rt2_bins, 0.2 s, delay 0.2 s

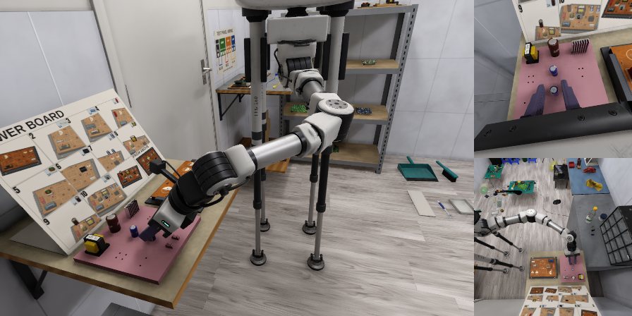R 846 -329 33, -3 -73 -68, -100 5 0, 32. Base. Camera 1258 -48 437, -87 -16 -47, -15 99 -6

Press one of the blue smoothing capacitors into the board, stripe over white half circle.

0 128 128 126 128 128 128 181 128 128 128
